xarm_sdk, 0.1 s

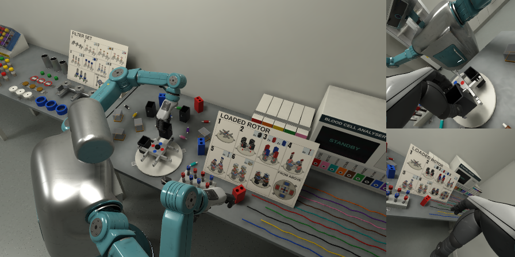R 399 -370 310, 0 0 -100, 100 0 0, 96, tips 15 -12 123, 21 106 124, 4 106 125. L 463 153 153, 0 0 -100, 81 58 0, 34, tips 15 -21 124, 21 -70 126, 4 -71 126. Base. Camera 175 -684 1092, 31 60 -74, 89 -46 0
right.set_servo_cartesian([399.5, -369.9, 310.4, -180.0, 0.0, 90.0])
right.set_gripper_position(850)
right.move_thumb(15.0, -12.0, 123.1)
right.move_index(21.2, 105.6, 124.3)
right.move_middle(4.0, 106.3, 125.3)
left.set_servo_cartesian([462.8, 152.5, 152.8, -179.9, -0.1, 125.4])
left.set_gripper_position(305)
left.move_thumb(15.0, -21.0, 124.3)
left.move_index(20.9, -70.3, 125.7)
left.move_middle(3.8, -70.7, 125.5)
base.move(0.0, 0.0, 0.0)

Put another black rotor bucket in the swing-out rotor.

right.set_servo_cartesian([399.3, -369.8, 310.4, -179.9, 0.0, 90.0])
left.set_servo_cartesian([462.7, 153.6, 150.7, -179.9, 0.0, 125.7])
left.set_gripper_position(175)
left.move_thumb(17.1, -42.2, 119.2)
left.move_index(20.4, -55.9, 122.3)
left.move_middle(4.1, -62.7, 123.2)
base.move(0.1, -0.2, 0.0)
